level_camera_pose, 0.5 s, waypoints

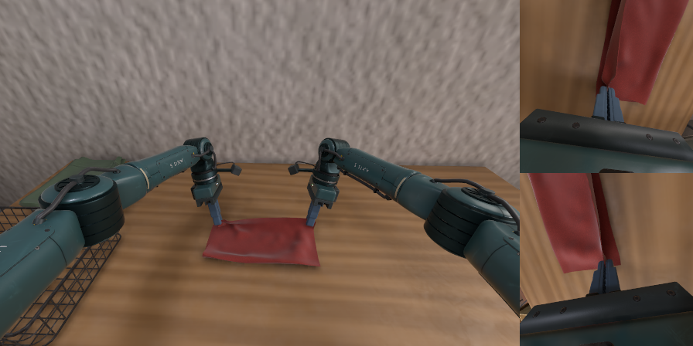R 143 475 455, -21 95 -24, 5 25 97, 2. L -122 480 463, 19 94 -27, -4 -27 -96, 2. Base. Head 0 34. Camera 1312, 0 56 83, 100 0 0
R536619364479595476505525597002 L470620366519594473496473404002 B500500500 E500500

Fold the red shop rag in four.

R536618364479594474505528596000 L468619367535589472496471404002
